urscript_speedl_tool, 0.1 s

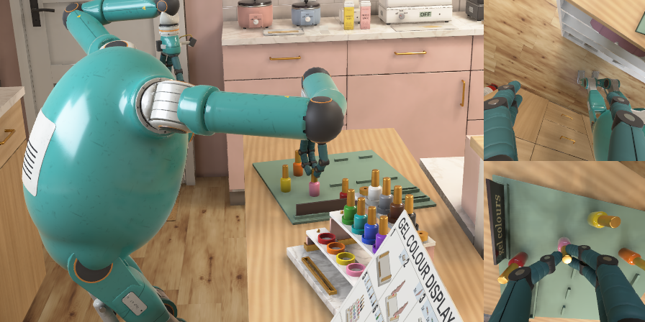R 159 672 1752, -2 100 6, -44 -6 89, 5, tips 0 -11 145, 12 10 146, -12 12 147. L -229 532 2169, 0 100 0, 42 0 -91, 126, tips 0 75 145, 12 -74 147, -12 -74 147. Base. Camera 750, -1 34 94, 100 4 0

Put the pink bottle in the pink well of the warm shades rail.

speedl(in_tool([0.000, 0.000, -0.004, 0.00, 0.00, 0.00]), a=5) # right
rq_move(255) # right
set_thumb([0.000, 0.000, 0.000]) # right
set_index([0.000, 0.000, 0.000]) # right
set_middle([0.000, 0.000, 0.000]) # right
speedl(in_tool([0.000, 0.000, 0.000, 0.00, 0.00, 0.00]), a=5) # left
rq_move(0) # left
set_thumb([0.000, 0.000, 0.000]) # left
set_index([0.000, 0.000, 0.000]) # left
set_middle([0.000, 0.000, 0.000]) # left
set_base([0.000, 0.000, 0.00])
